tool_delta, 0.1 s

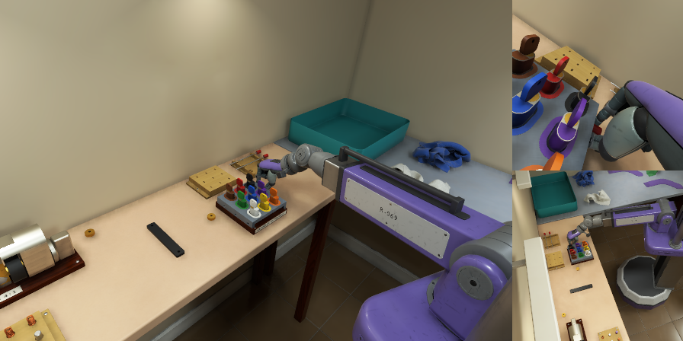R 70 652 925, -20 98 6, -68 -18 72, 0, tips 14 37 122, 16 62 122, 7 33 70, -7 29 65, -17 31 57. Base. Camera 684, 4 54 84, 100 -8 0

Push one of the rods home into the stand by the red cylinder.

R500500500500500500500t500500500i500500500m500500500r500500499l500500501 B500500500
